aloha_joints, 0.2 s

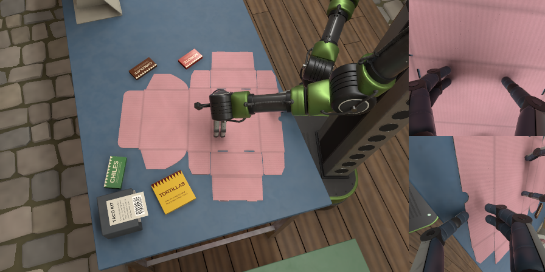R joints -68 -9 85 5 -77 66, 264 57 28, 58 0 -82, 82 0 58, 28, tips 0 -23 145, 12 22 147, -12 22 147. L joints -6 8 63 42 -72 83, 482 105 18, 0 0 -100, 0 -100 0, 91, tips 0 54 146, 12 -54 146, -12 -54 146. Torso joints 807. Base. Camera 532 677 1105, 0 -43 -90, -100 -1 0
[-0.113, 0.147, 1.106, 0.733, -1.253, 1.448, 0.72, 0.000, 0.054, 0.146, 0.012, -0.054, 0.146, -0.012, -0.054, 0.146, -1.179, -0.160, 1.479, 0.081, -1.350, 1.158, 0.23, 0.000, -0.023, 0.145, 0.012, 0.022, 0.147, -0.012, 0.022, 0.147, 0.807, 0.000, 0.000, 0.000]

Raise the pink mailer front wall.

[-0.107, 0.162, 1.042, 0.748, -1.224, 1.410, 0.72, 0.000, 0.055, 0.146, 0.012, -0.053, 0.147, -0.012, -0.053, 0.147, -1.151, -0.152, 1.476, 0.082, -1.359, 1.130, 0.22, 0.000, -0.023, 0.145, 0.012, 0.023, 0.146, -0.012, 0.023, 0.146, 0.805, 0.000, 0.000, 0.000]
